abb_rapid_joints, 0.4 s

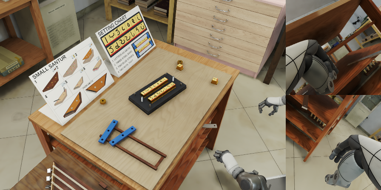R joints 32 103 -95 128 -33 -30 124, 393 -430 506, 9 1 -100, 99 8 9, 41, tips 14 23 134, 26 79 135, 7 80 135, -11 43 71. L joints -8 22 -33 131 -12 -33 26, 509 111 571, 63 -30 -72, -65 30 -70, 0, tips 22 -48 87, 19 -52 134, 7 -47 81, -11 -43 72. Torso joints 397. Base. Camera 372 1021 1843, 41 -59 -70, -82 -57 0
T_ROB_R: MoveAbsJ [31.9,102.8,-94.7,128.1,-33.4,-30.4,123.8], vmax, fine, tool0;
T_ROB_R: g_MoveTo 40.5;
T_ROB_R: Set_thumb [13.9,22.5,134.3];
T_ROB_R: Set_index [25.7,79.0,135.3];
T_ROB_R: Set_middle [7.3,79.5,135.2];
T_ROB_R: Set_ring [-10.7,43.1,71.2];
T_ROB_L: MoveAbsJ [-8.3,22.0,-33.0,131.0,-12.3,-33.3,25.6], vmax, fine, tool0;
T_ROB_L: g_MoveTo 0.0;
T_ROB_L: Set_thumb [22.5,-47.6,86.7];
T_ROB_L: Set_index [18.6,-51.6,134.4];
T_ROB_L: Set_middle [6.7,-47.2,80.6];
T_ROB_L: Set_ring [-10.6,-43.2,71.8];
Set_torso [396.8];
Set_base [0.0,0.0,0.0];

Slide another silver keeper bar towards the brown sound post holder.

T_ROB_R: Set_thumb [13.8,22.9,134.0];
T_ROB_R: Set_index [25.6,79.2,135.2];
T_ROB_R: Set_middle [7.2,78.8,135.2];
T_ROB_R: Set_ring [-10.8,43.3,70.9];
T_ROB_L: MoveAbsJ [-9.1,21.5,-32.3,130.4,-12.2,-32.0,26.2], vmax, fine, tool0;
T_ROB_L: Set_thumb [22.4,-48.2,87.2];
T_ROB_L: Set_index [18.2,-51.5,134.8];
T_ROB_L: Set_middle [6.8,-47.2,80.5];
T_ROB_L: Set_ring [-10.6,-43.2,71.7];
Set_base [0.2,-0.1,0.0];
